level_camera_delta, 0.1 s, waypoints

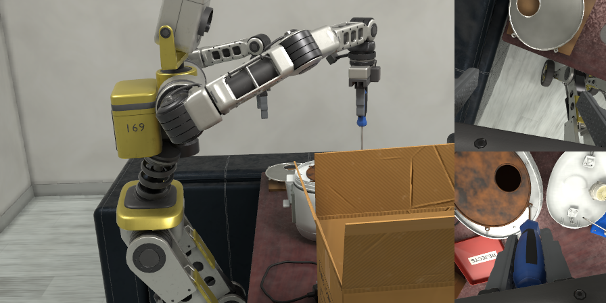R 321 492 1662, -1 100 -3, 37 3 93, 24. L 73 576 2020, 0 100 0, 6 0 -100, 110. Base. Camera 817, -2 33 94, 100 7 0

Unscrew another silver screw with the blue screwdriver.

R498506491507483498476 L501500499 B500500500
